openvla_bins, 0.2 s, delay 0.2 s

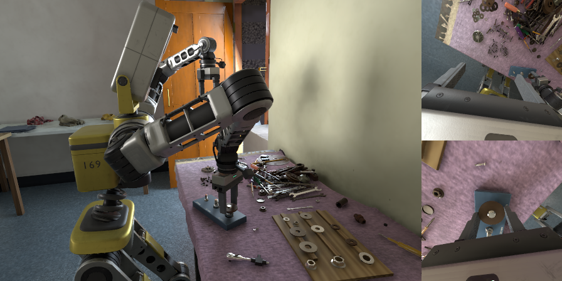R 58 209 834, 4 97 25, -59 23 -78, 54. L -8 -184 1100, 3 97 25, 50 20 -84, 110. Base. Camera 472, -4 -97 -25

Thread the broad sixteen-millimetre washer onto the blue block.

128 130 129 128 128 128 103 128 128 128 128 128 128 255 128 128 128
